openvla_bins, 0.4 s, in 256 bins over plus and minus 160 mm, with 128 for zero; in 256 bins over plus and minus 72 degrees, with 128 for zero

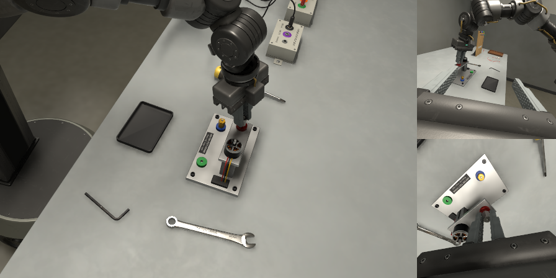R 72 -46 790, 10 60 80, 70 -61 37, 14. L -39 -381 882, -9 84 -54, -99 -10 0, 110. Camera 1554, 10 -59 -80

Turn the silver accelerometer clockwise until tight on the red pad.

128 128 128 138 181 199 20 128 128 128 128 128 128 255
